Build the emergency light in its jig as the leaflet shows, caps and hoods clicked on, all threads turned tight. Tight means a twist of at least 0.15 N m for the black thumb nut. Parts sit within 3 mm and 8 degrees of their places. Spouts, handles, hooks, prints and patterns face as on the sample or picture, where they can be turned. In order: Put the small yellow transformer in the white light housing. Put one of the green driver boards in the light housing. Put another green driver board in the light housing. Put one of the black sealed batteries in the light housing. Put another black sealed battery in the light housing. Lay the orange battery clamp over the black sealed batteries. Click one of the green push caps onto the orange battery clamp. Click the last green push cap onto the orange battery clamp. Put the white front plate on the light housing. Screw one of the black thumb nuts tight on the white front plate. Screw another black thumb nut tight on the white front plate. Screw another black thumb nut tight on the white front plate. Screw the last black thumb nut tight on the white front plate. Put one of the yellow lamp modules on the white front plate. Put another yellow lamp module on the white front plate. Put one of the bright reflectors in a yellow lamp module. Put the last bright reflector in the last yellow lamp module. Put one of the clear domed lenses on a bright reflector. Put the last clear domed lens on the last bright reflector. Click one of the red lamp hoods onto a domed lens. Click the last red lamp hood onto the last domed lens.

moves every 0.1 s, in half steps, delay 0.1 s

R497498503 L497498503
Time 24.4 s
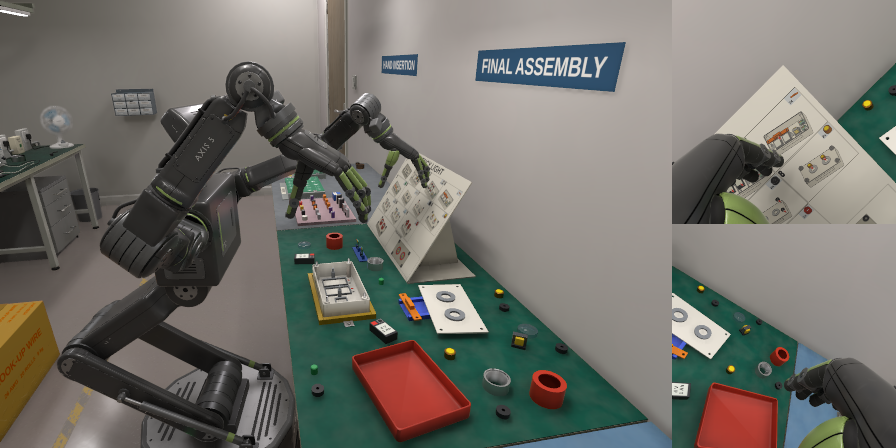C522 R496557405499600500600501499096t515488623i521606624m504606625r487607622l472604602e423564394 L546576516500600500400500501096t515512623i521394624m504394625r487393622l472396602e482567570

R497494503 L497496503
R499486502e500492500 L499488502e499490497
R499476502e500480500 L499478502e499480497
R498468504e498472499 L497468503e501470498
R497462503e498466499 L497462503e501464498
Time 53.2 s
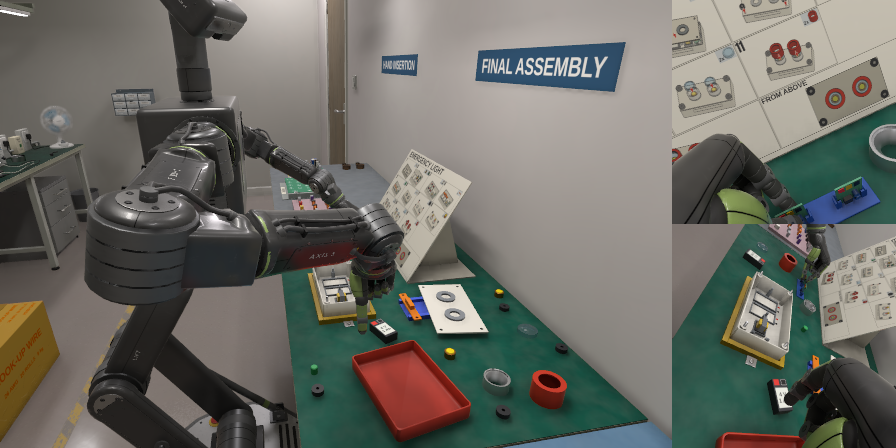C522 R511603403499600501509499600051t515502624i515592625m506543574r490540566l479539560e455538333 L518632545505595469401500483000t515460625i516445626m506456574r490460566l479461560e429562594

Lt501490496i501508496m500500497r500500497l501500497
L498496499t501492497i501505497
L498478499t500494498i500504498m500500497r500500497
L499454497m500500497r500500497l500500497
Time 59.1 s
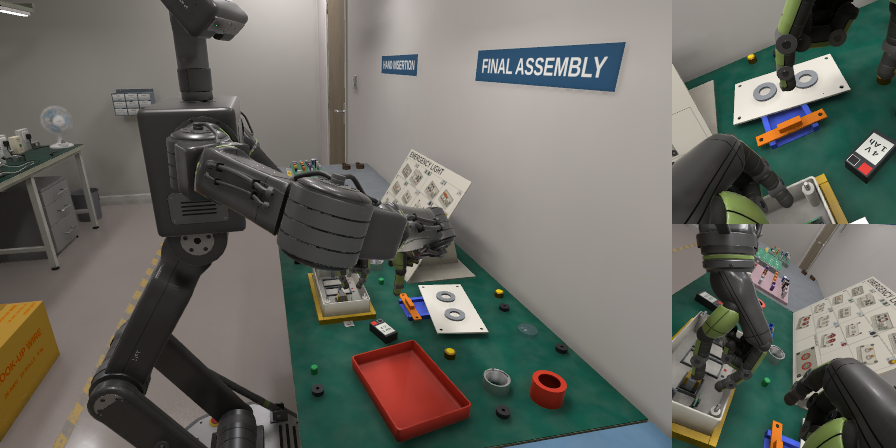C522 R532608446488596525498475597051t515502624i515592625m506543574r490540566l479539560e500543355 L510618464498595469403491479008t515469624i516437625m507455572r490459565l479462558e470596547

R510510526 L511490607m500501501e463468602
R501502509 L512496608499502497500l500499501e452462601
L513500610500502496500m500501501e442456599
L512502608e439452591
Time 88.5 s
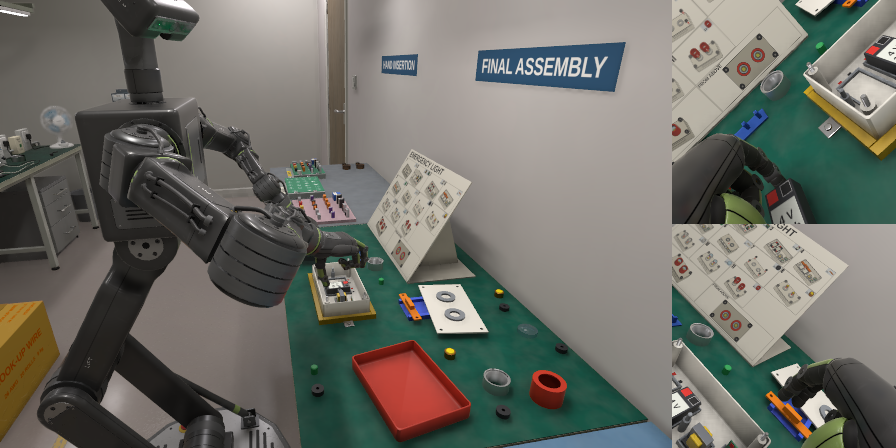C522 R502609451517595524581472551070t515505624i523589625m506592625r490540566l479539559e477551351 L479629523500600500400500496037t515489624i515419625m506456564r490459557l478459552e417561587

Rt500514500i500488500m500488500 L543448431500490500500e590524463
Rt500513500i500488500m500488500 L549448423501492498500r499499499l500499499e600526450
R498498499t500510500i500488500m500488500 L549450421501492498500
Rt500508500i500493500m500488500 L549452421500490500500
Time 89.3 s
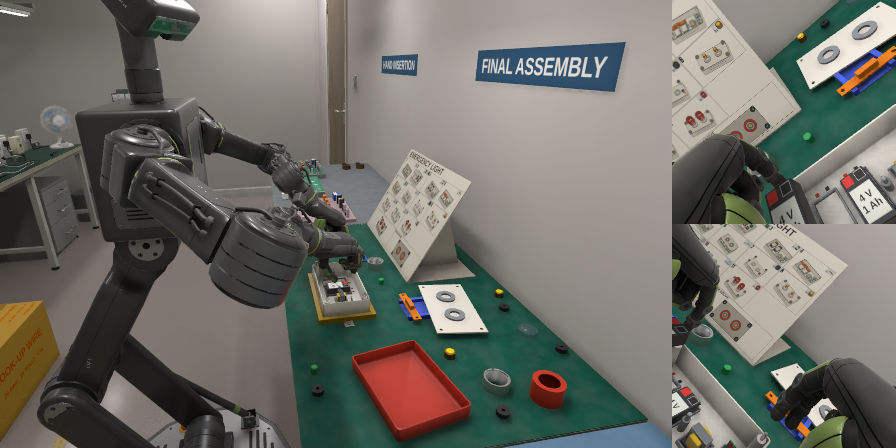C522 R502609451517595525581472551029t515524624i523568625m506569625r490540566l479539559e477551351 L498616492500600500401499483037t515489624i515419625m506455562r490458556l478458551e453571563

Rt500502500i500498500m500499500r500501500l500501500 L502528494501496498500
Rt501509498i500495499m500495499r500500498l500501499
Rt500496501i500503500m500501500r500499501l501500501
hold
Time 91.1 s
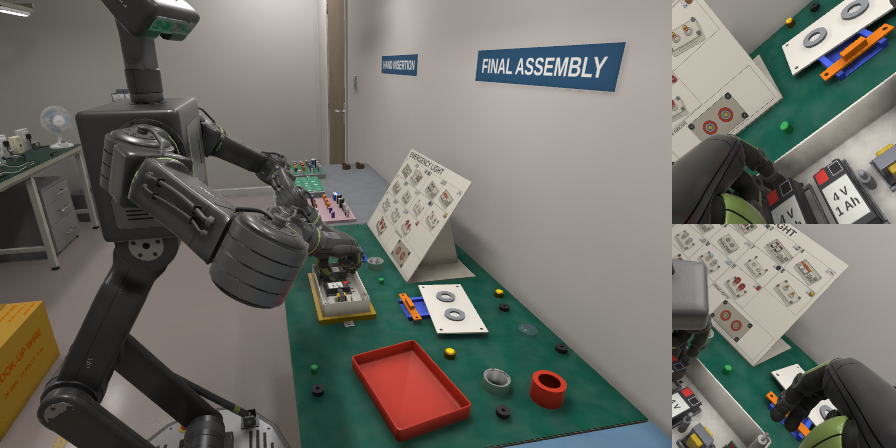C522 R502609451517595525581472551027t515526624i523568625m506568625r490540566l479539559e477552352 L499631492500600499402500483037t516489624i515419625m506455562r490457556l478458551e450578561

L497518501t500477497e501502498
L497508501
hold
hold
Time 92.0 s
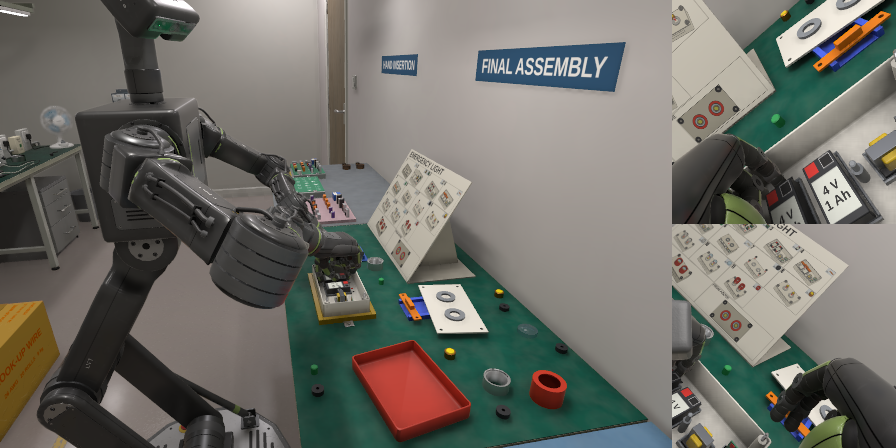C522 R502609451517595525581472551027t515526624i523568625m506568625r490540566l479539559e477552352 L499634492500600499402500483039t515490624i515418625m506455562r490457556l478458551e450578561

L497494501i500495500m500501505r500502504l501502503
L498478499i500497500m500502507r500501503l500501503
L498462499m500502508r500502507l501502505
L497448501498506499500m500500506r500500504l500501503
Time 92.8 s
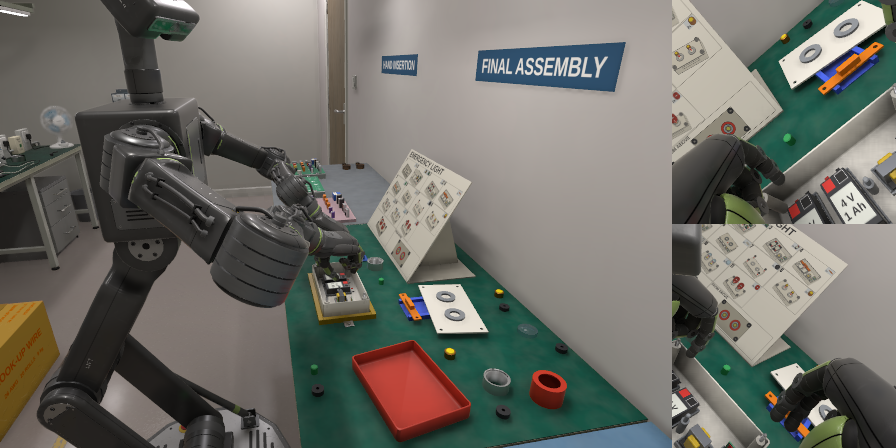C522 R504609451516596523583474550027t515526624i523568625m506568625r490540566l479539559e479550354 L500621492500600497400500496045t515494624i515413625m506456574r490459564l478460557e449571567

R565518515493518512500 L515474511490534498500l501500502e482460538
R575528517490520513500 L519476512490536498500r500501501
R582534518488522512500e544496560 L520480513493536497500r500501501
R584534517488524512500e542498568 L520480513493534497500l500501501
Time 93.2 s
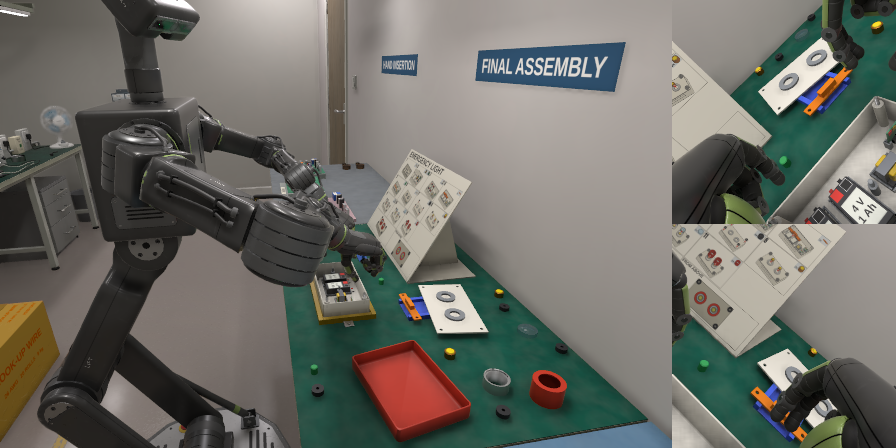C522 R519614454510598515590485540027t515526624i523568625m506568625r490540566l479539559e488549365 L503616494500600490403502522045t515494624i515413625m506456574r490459566l479460559e445563574

R582536516488524512500e537504570 L520482513491534496500
R578536516489522510500e531510570 L524484515492534494500
R570534515490518509500e526506566 L524486515492534494500
R552532510491516507500e519508556 L522486514492536494500
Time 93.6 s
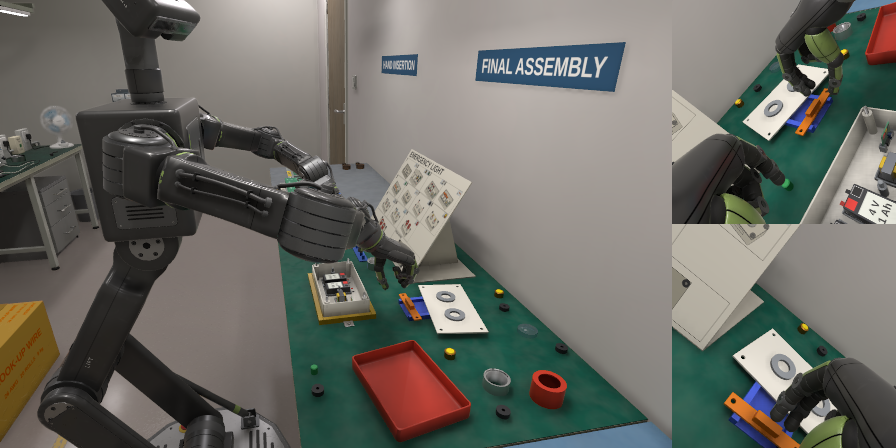C522 R536622458502600505597497525027t515526624i523568625m506568625r490540566l479539559e495550379 L509612497500599485412507546045t515494624i515413625m506456574r490460566l478461560e443557578

R534526506492512503500 L524486515492536494500
R516514503495506502500 L524488515492534492500
R504502500 L525488513492534492500
L523488512492534492500
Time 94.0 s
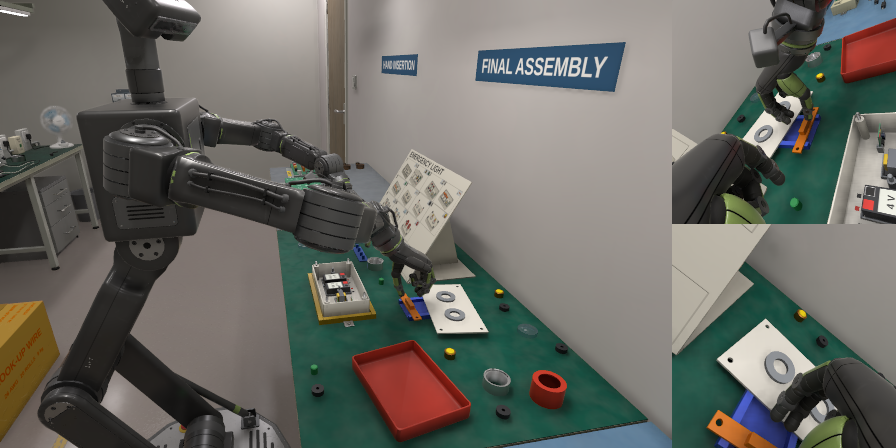C522 R543627459499600500598501518027t515526624i523568625m506568625r490540566l479539559e496552385 L515610500500598479427514566045t515494624i515413625m506456574r490460566l478461560e444553578

L524488510491536492500
L523490512491536492500
L523490512491534490500
L523492512493532491500
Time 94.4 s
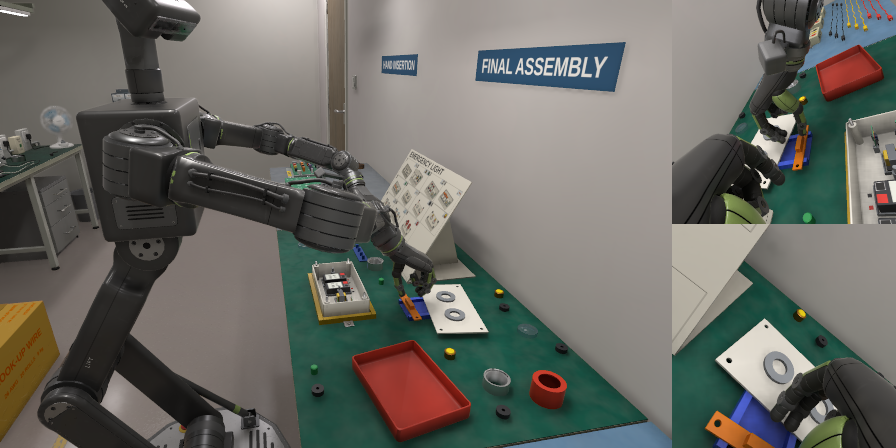C522 R543627459499600500598501518027t515526624i523568625m506568625r490540566l479539559e496552385 L520608503500596473447523582045t515494624i515413625m506456574r490460566l478461560e447558575

L521494511493530491500
L516498509495526491500
L509500504496518494500
L504500502497510497500
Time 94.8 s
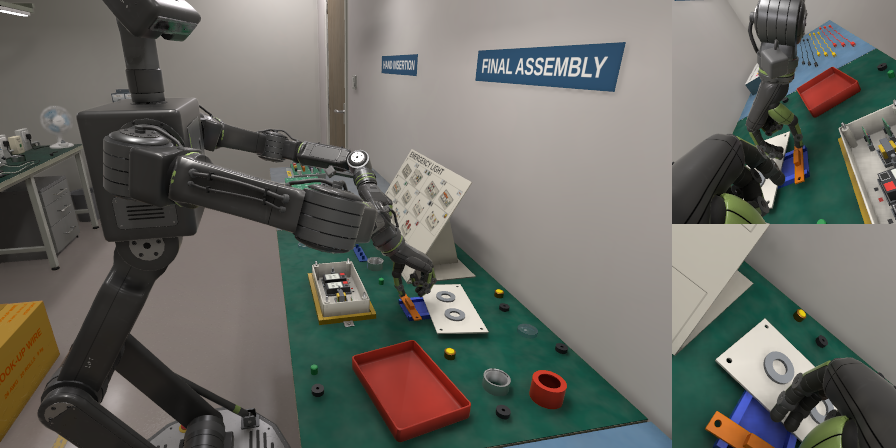C522 R543627459499600500598501518027t515526624i523568625m506568625r490540566l479539559e496552385 L525607506500595468466530589045t515494624i515413625m506456574r490460566l478461560e451562570

hold
hold
hold
hold
R497514497
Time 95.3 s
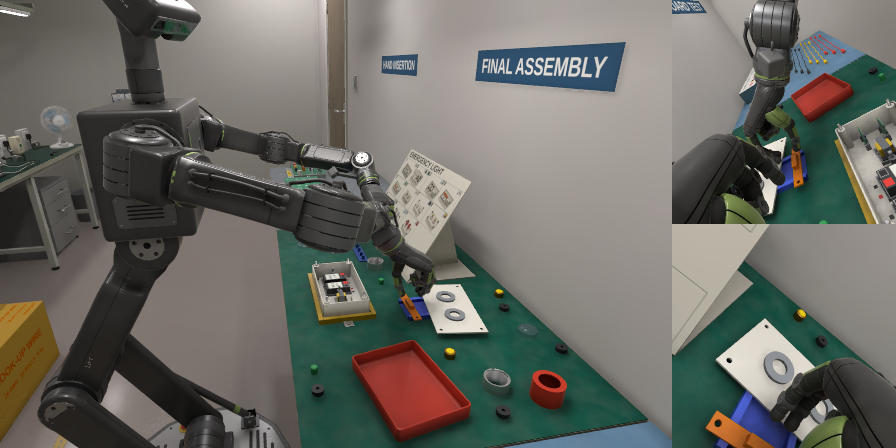C522 R543627459499600500598501518027t515526624i523568625m506568625r490540566l479539559e496552385 L525608506500595467469531590045t515494624i515413625m506456574r490460566l478461560e451562570

R496528494
R495530496
R497522497
R498512499
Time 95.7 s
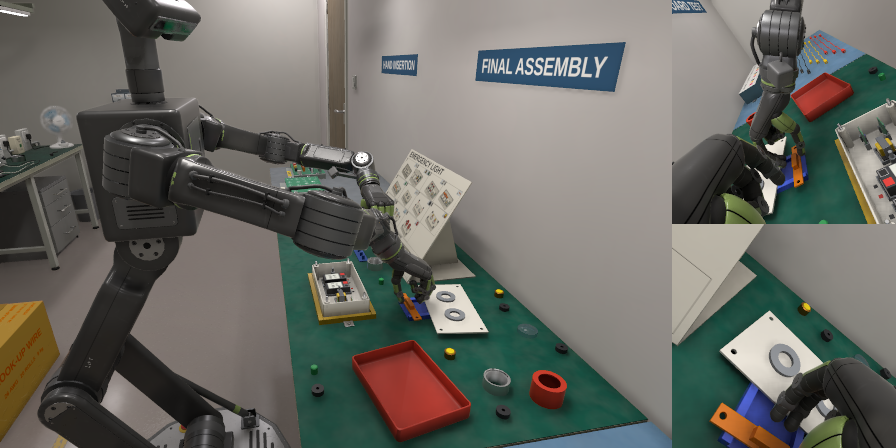C522 R543632458499600500598501518027t515526624i523568625m506568625r490540566l479539559e496555385 L525608506500595468469531590045t515494624i515413625m506456574r490460566l478461560e451562570

hold
R498498499
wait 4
R499496497
hold
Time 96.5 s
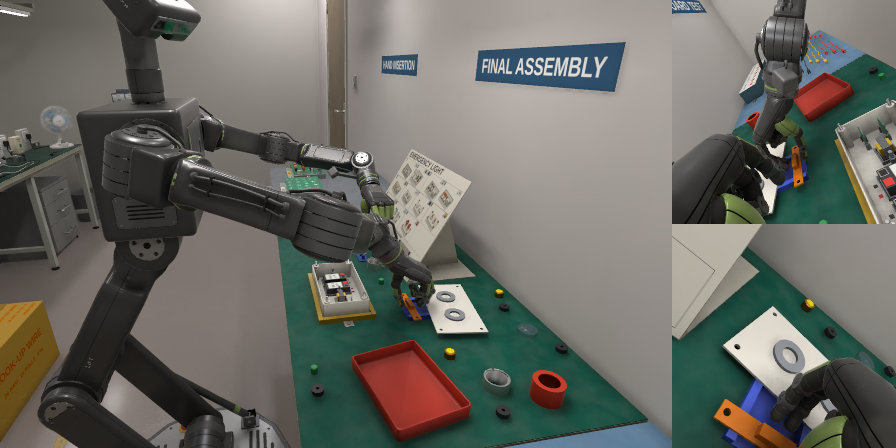C522 R543634458499600500598501518027t515526624i523568625m506568625r490540566l479539559e496556385 L525608506500595468469531590045t515494624i515413625m506456574r490460566l478461560e451562570

hold
hold
R498500499t500505500i500497500m500496500 Lt500489500i500512500
R498502499 Lt500488500
Ri500496500 Lt500489500i500511500
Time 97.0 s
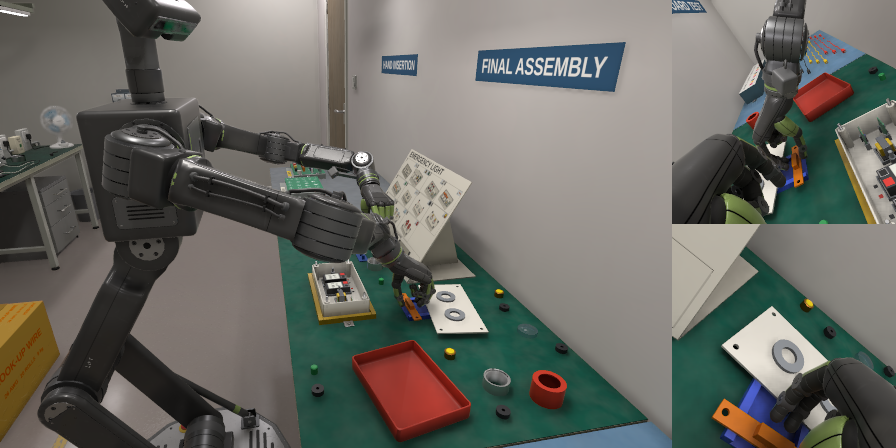C522 R543634458499600500598501518021t515529624i523566625m506565625r490540566l479539559e496556385 L525608506500595468469531590032t515486624i515422626m506456574r490460566l478461560e451562570

Rt500504500i500496500m500496500 Lt500491500i500511500
Rt500503500 Lt500492500i500505500
Rt500504500i500496500m500496500 Lt500492500i500506500
Rt500504500i500496500m500496500 Lt500499499i500505499
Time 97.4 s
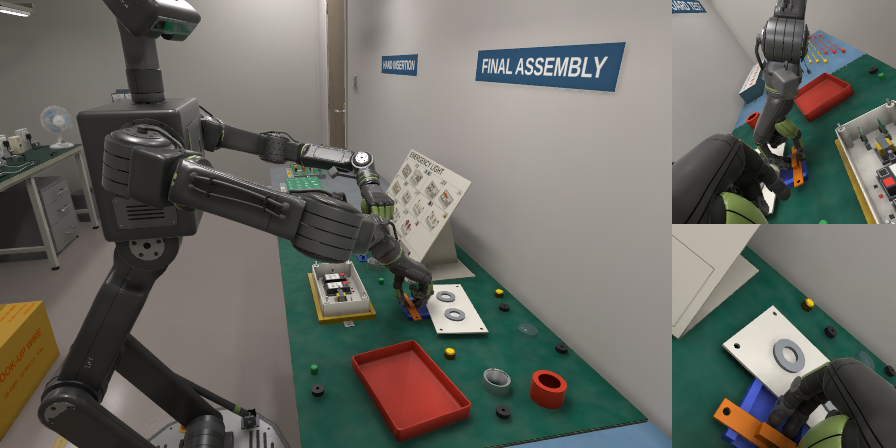C522 R543634458499600500598501518013t515533624i523562625m506561625r490540566l479539559e496556386 L525608506500595468469531590018t515476625i515430626m506457574r490460566l478461560e451562570

Rt500504500i500496500m500496500 Lt500493498i501513497m500500498r500500498l501499498
Rt500504500i500496500m500496500 Lt500497499i500504499m500500499r500500499l501500500
R498494499t500499500i500496500m501500500 Lt501490498i501508498m500500498r500500498l500499498
R496480500t500504498i500499499m500499499 Lt500502501i500497501m500500501r500500501l500500501
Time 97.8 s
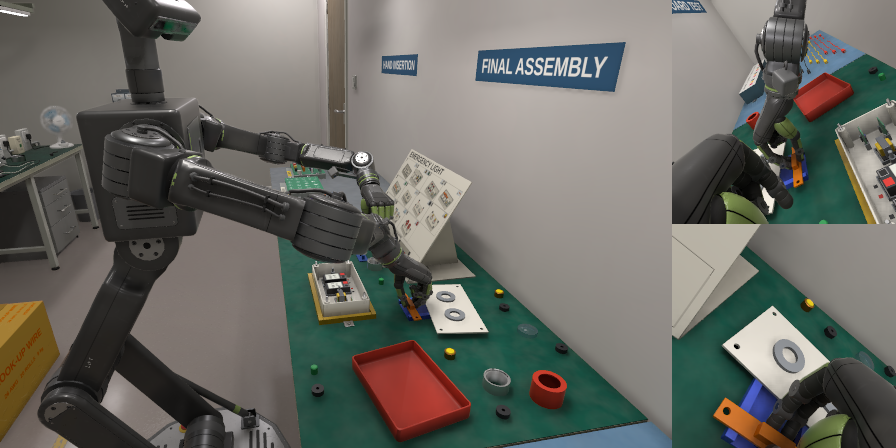C522 R543634458499600500598501518009t515534625i524558626m506559626r490540566l479539559e496556385 L525608506500595468469531590008t515471623i516438624m506457573r490460565l479461559e451562570

R490464502t501513495i499496498m500495497r500500498l500500498 Lt501495499i501505499m500500499r500500499l500500499
R474454515t502521492i499493497m499491496r500500497 Lt499505502i499493502m500500502r500500502l500500501
R453454528t502521492i498491496m499490495l500500497e507480509 Lr500500501
R434462541m499489495r500500497e508486521
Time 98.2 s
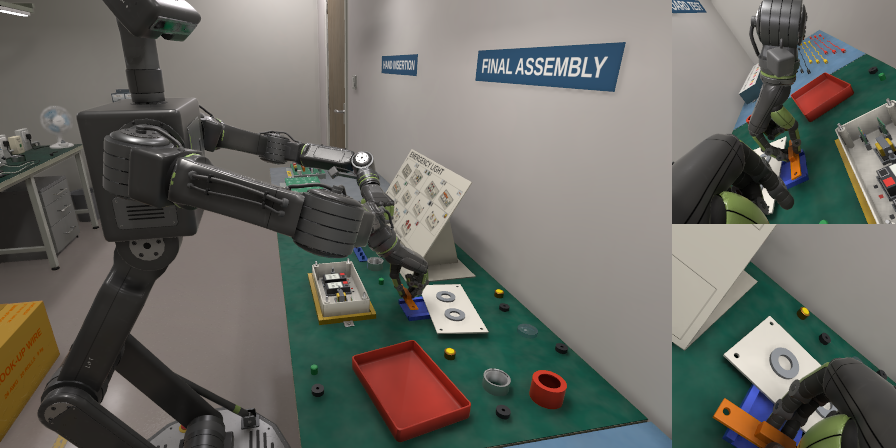C522 R538625461499600500598501518006t515537623i524558625m506559625r490540563l479539557e496552385 L525608506500595468469531590011t515472624i516435625m506457574r490460566l478461559e451562570

R423474547t502519493r500500497l501501498e509496530
R417482551r500500497l501501498e508504538 Le504494500
R417486551r500500497l500501498e507510544 L498498499
R416488553e506512551
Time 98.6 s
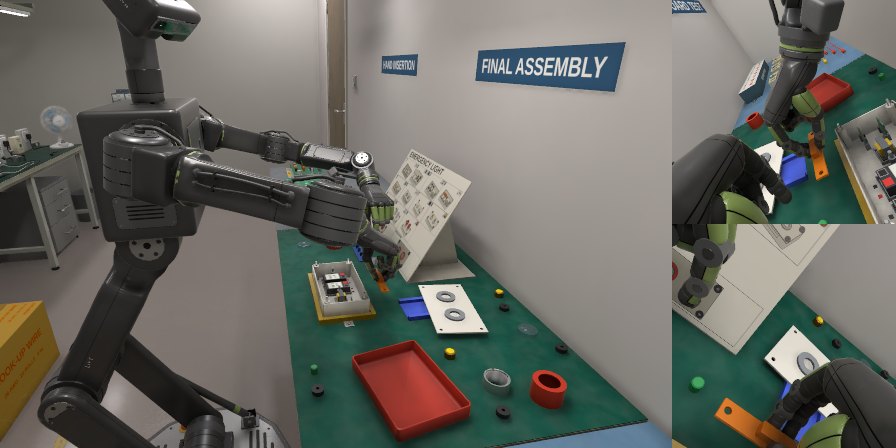C522 R521621472500600500598501518006t515537624i523558625m505559625r490540560l479540554e498552392 L525608506500595468469531590014t515474625i515433626m506457574r490460566l478461559e451561570

R417490551i499490497r500501497l500500498e505512554
R421490547e502514555
R428492541l500501498e500512555
R443500532
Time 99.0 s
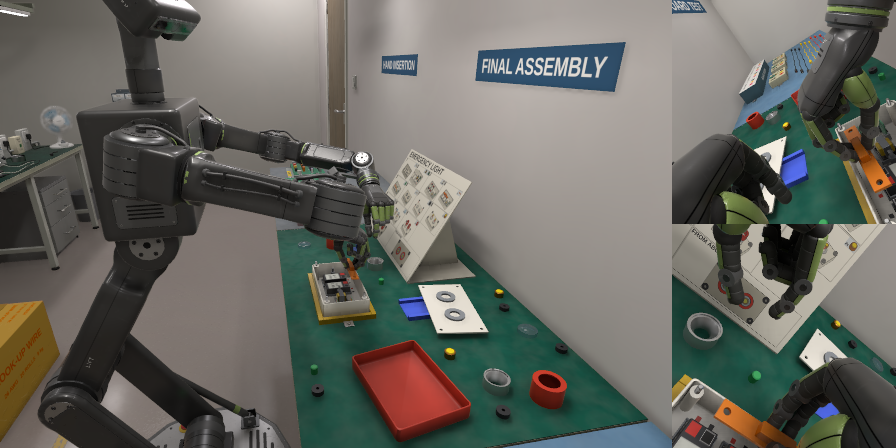C522 R504619482499600500598501518006t515537624i523558625m505559625r491541557l479541552e498555404 L525608506500595468469531590014t515474625i515433626m506457574r490460566l478461559e451562570

R459504524r499501499
R477504512
hold
Rr500501499l500500499
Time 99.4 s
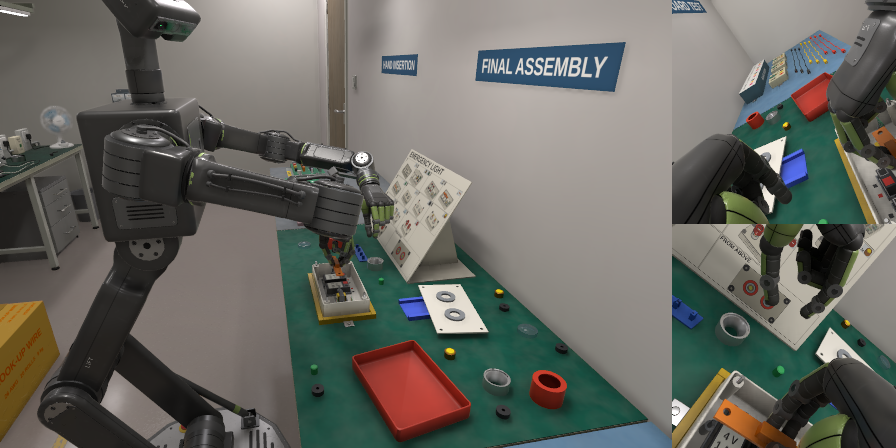C522 R498620486499600499598501518006t515537624i523558625m505559625r490542557l478541552e498557409 L525608506500595468469531590014t515474625i515433626m506457574r490460566l478461559e451561570

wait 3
L497498497
hold
hold
L497496497
hold
hold
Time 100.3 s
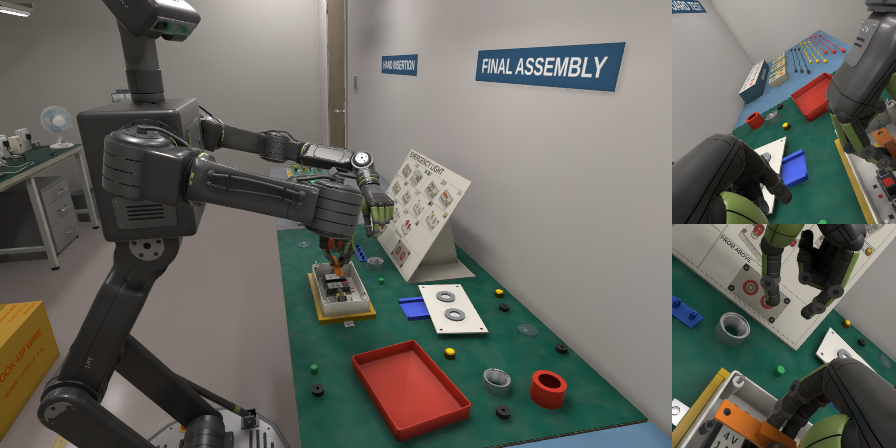C522 R499620486499600499598501518006t515537624i523558625m505559625r490542556l478541551e498557409 L525608506500595468469531590014t515474625i515433626m506457574r490460566l478461559e451561570

R496508498502502494500 L499498497
R494518498504502491500
R494526498505500493500
R496530498502500494500
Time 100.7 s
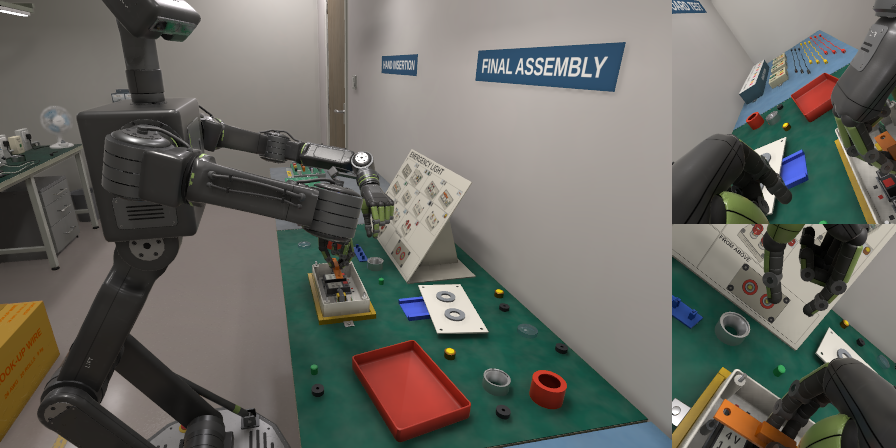C522 R498623486503600501598497518006t515537624i523558625m505559625r490542556l478541551e497560409 L525608506500595468469531590014t515474625i515433626m506457574r490460566l478461559e451561570

R497530497
R499526497t503518493m500488494r500501500
R499520497e497506501
R498514499e499502502
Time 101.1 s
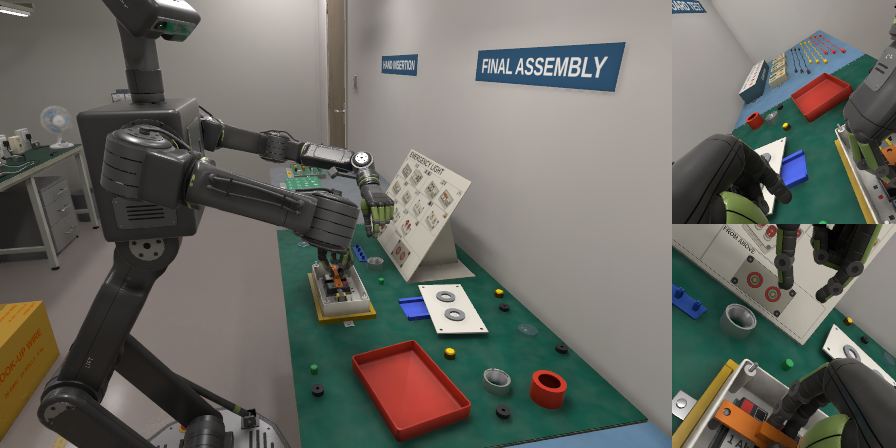C522 R498630486505600502598495517006t515537624i523558625m506559625r490543556l478541551e496563410 L525608506500595468469531590014t515474625i515433626m506457574r490460566l478461559e451561570

R498506499
hold
hold
Rt502514495i499493497m500491495
R499498497t501505499i500498499m500497499
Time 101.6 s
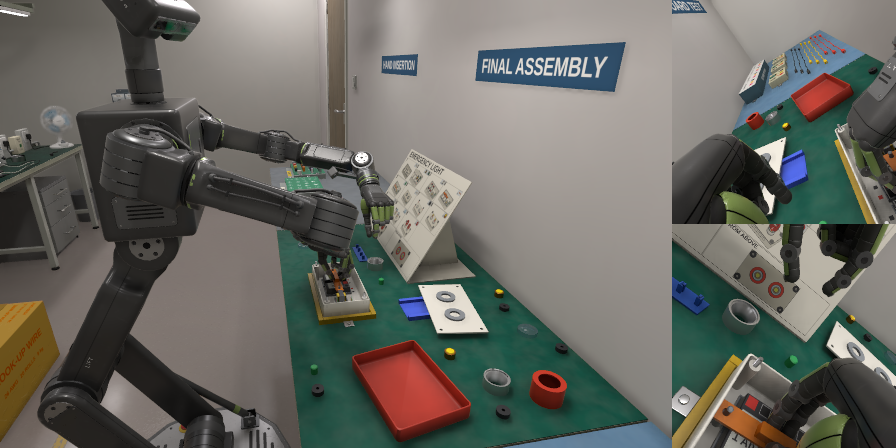C522 R498631486505600502598495517006t515537624i524558625m506559625r490543556l478541551e496563410 L525608506500595468469531590014t515474625i515433626m506457574r490460566l478461559e451561570

Rt500499500i500501500m500501500 L501496494504494502500
Rt500497500i500503500m499503500 L503494488507486503500
Rt500495500i500505500m500506500 L504506480510480507500
R499494497t500493500i500506500m500506500r500498503l500499504 L505520474512474507500
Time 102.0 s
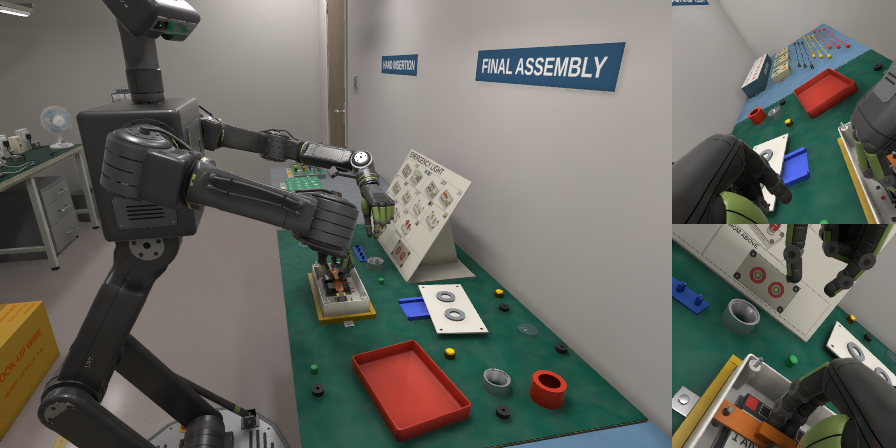C522 R498631486505600502598495517011t515535624i524560625m506561625r490543556l478541551e496563410 L526607504500596471462527589014t515474625i515433626m506457574r490460566l478461559e452560570

R499480497m500503500r500497504l500499503 L506530470515470506500
R498466495503498499500m500501500r500499505l501498506 L507532473517468507500
R498454484505492498500r500499503l500500503 L507534473517466507500
R501448468507486494500l500500503e511462448 L507534473515466505500
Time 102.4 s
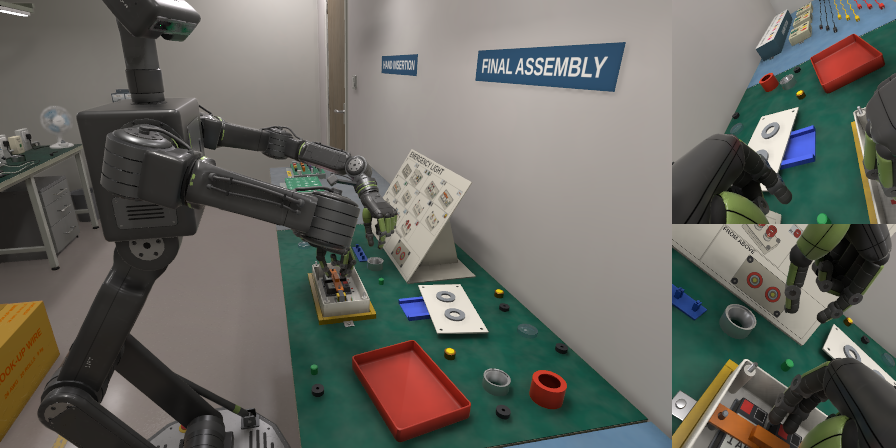C522 R498626485505600503598494519022t515529624i524566625m506565625r490541561l478540556e497560407 L528615499499598481442515580014t515474625i515433626m506457574r490460566l478461559e455556569

R504450445510480491500r500500502l500500502e507458418 L506534470514466502500
R503456427511474490500r500500502e497460392 L506534472514466502500e532478472
R503460418512472488500r500500502e483462377 L507534475514466502500
R504462419512474488500r500500502l501500501e470466374 L506532476514468502500
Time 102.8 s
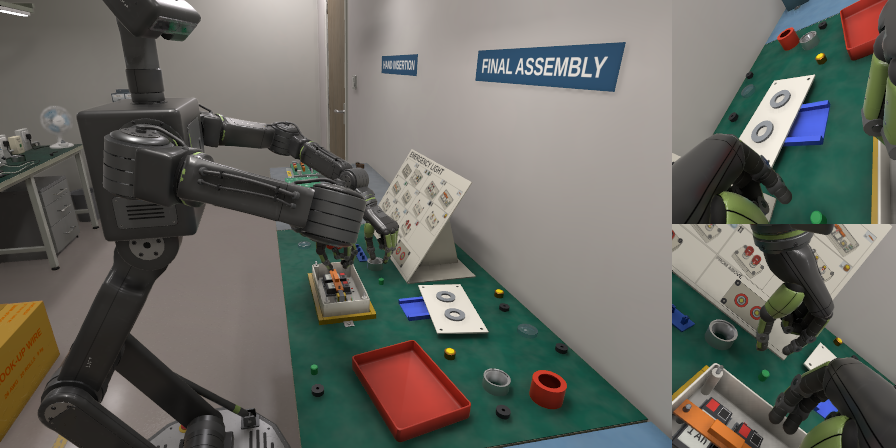C522 R499616473511599512593486534022t515528624i524566625m506565625r490541563l478540558e497551386 L530623494500600492424505564014t515474625i515433626m506457574r490460566l478461559e461553563

R502468425512476488500r500500502e458470380 L505528485511474500500
R501474433509478489500r500500502e452472390 L502518490507480499500
R501484448507482490500l500499501e454480415 L499508497504488500500
R501492461503486493500 L498502499
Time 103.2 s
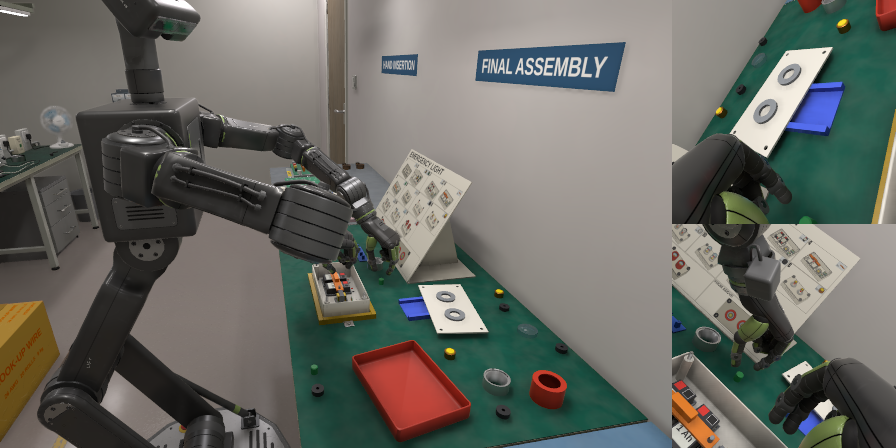C522 R501610458516596522584475547022t515528624i524566625m506565625r490540565l479540559e487546362 L531628491500600499414501550014t515474625i515433626m506457574r490460566l478461559e463556559

R501498478502492496500
hold
hold
hold
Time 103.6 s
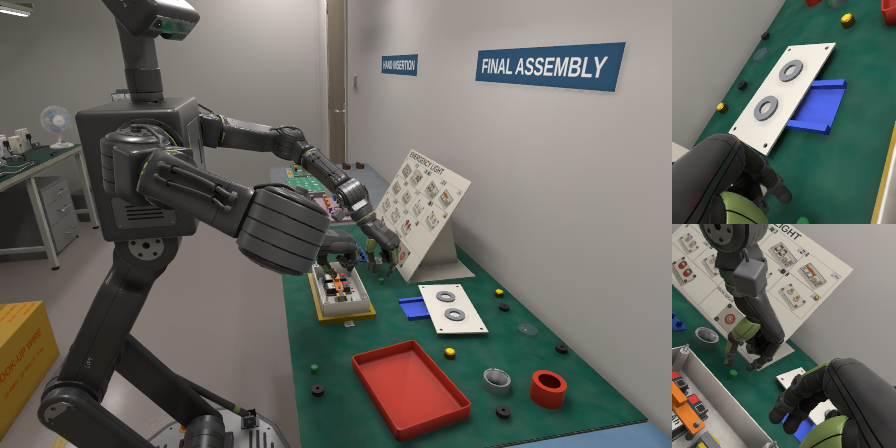C522 R501609454517595524581472551022t515528624i524566625m506565625r490540566l478539560e484545358 L531629491500600499413500550014t515474625i515433626m506457574r490460566l478461559e463556559

hold
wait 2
L497498503
hold
hold
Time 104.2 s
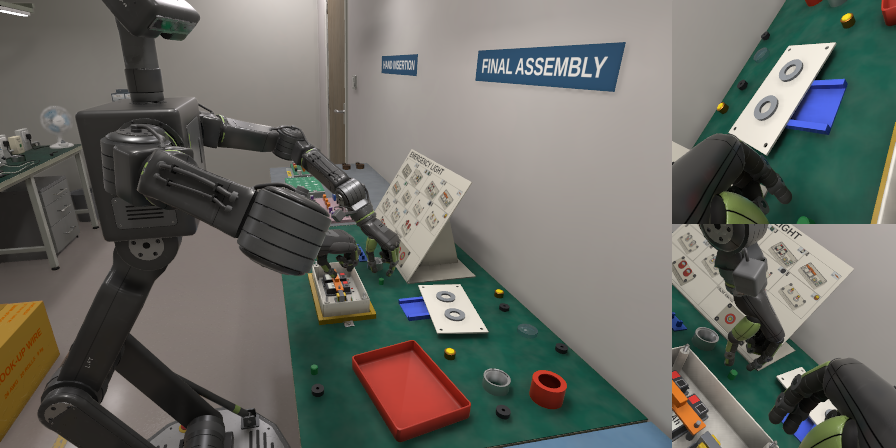C522 R501610454517595524581472551022t515528624i524566625m506565625r490540566l478539560e484545358 L531629491500600499413500550014t515474625i515433626m506457574r490460566l478461559e463556559

hold
R497498501 L497514501
L497528501
L497530501
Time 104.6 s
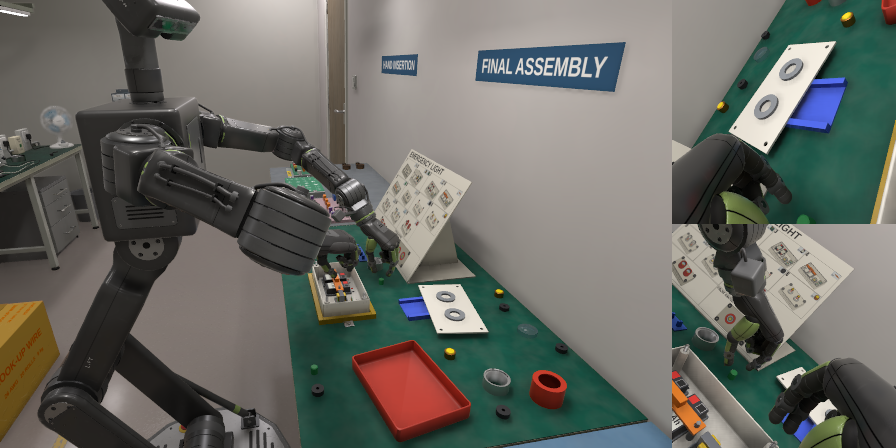C522 R501610454517596524581472551022t515528624i524566625m506565625r490540566l478539560e484545358 L531631491500600500413500550014t515474625i515433626m506457574r490460566l478461559e463558559

L497524501
L497514501
hold
R497498501
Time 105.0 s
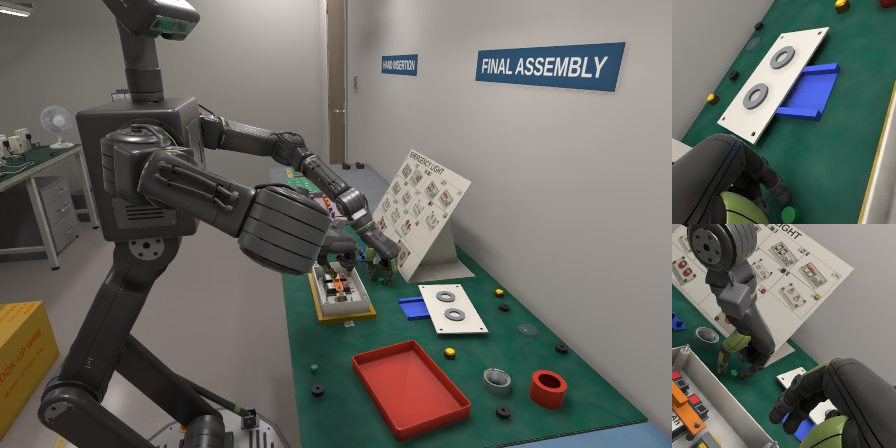C522 R501610454517596524581472551022t515528624i524566625m506565625r490540566l478539560e484545358 L531636492500600499413500550014t515474625i515433626m506457574r490460566l478461559e463560558

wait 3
Lt500493500i500505500
hold
Lt500493500i500506500
Lt500494500i500506500
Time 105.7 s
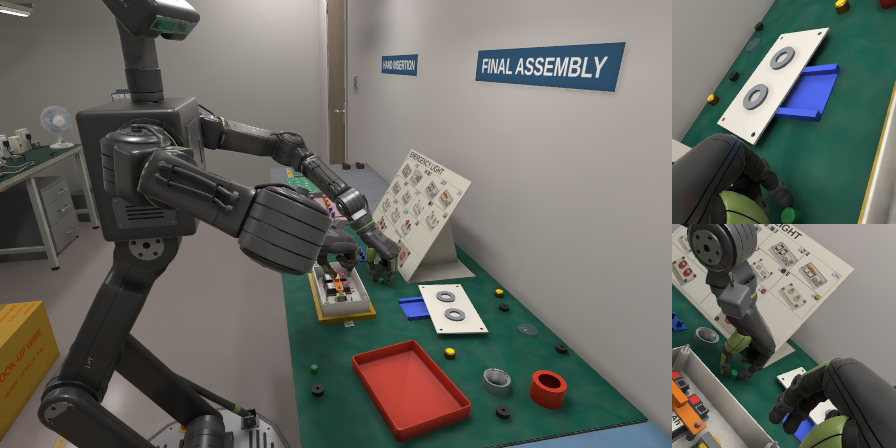C522 R501610455517596524581472551022t515528624i524566625m506565625r490540566l478539560e484545358 L531636491500600499413500550005t515467625i515438626m506457574r490460566l478461559e463560558

Lt500495500i501506500
Lt500498499i500503499
Lt501495498i501505498m500500498r500500498l501500499
Lm500500497r500500497l501500498
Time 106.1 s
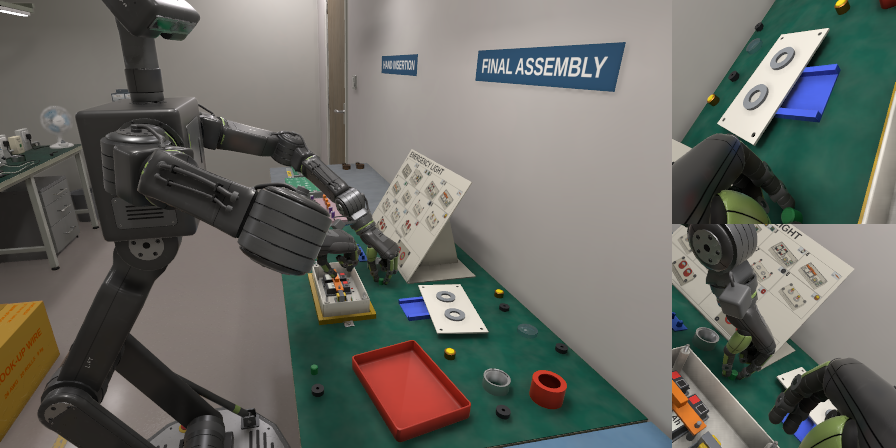C522 R501610455517596524581472551022t515528624i524566625m506565625r490540566l478539560e484545358 L531636491500600499413500550003t515466625i516441626m506457574r490460566l478461559e463560558

Lt501493498i501506498m500500497l501500497
Li501506499m500500497r500500497
hold
Lm500500497r500499498l500499499
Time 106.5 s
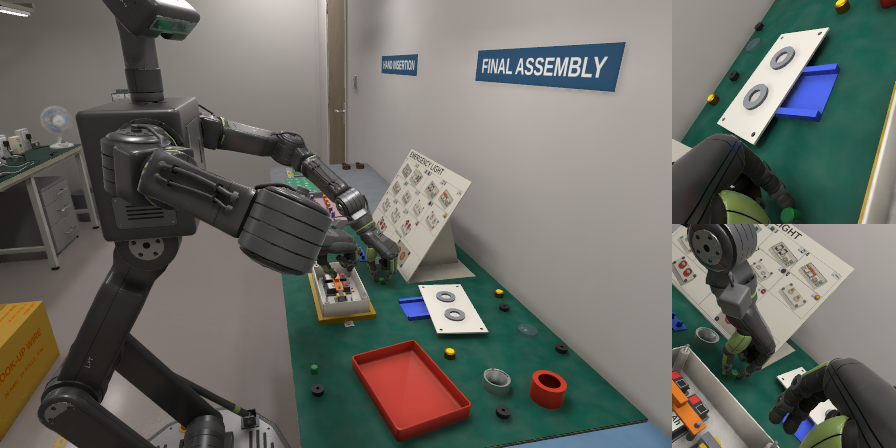C522 R501610455517596524581472551022t515528624i524566625m506565625r490540566l478539560e484545358 L531636492500600499413500550002t515465624i516440626m506456570r490460562l479461556e463560558

hold
Rt500499501i500502501m500499500
Rt499490502i499512503m499493496
Rt499476502i497526502m499479476
